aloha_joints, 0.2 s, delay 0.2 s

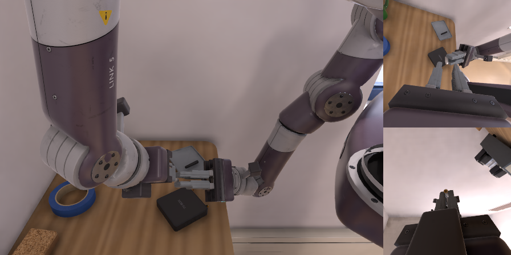R joints -38 85 64 15 -26 -97 143, 392 199 156, 38 86 35, -56 51 -65, 9. L joints 38 48 8 115 63 47 32, 385 259 217, 23 -65 -72, -80 -55 24, 26. Torso joints 850. Camera 101 486 553, 57 -61 -54, -72 -69 3
[0.666, 0.832, 0.138, 2.012, 1.104, 0.823, 0.562, 0.28, -0.672, 1.492, 1.119, 0.262, -0.453, -1.689, 2.503, 0.10, 0.850]

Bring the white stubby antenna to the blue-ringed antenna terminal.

[0.624, 0.866, 0.169, 1.995, 1.178, 0.792, 0.501, 0.28, -0.671, 1.492, 1.119, 0.262, -0.453, -1.688, 2.503, 0.00, 0.850]
